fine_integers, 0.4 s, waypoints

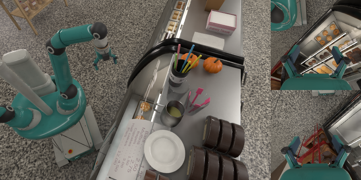R 524 -197 1070, 0 0 -100, 0 100 0, 96. L 148 461 1230, 0 0 -100, 0 100 0, 96. Camera 729 349 1912, -46 24 -85, 43 90 3
52380,-19719,106962,1,-31413,-3,9600,14813,46121,122952,0,-31413,0,9600

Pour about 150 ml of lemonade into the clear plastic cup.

52380,-19719,106962,1,-31413,-3,9600,15125,46263,123150,-408,-31276,-355,5600
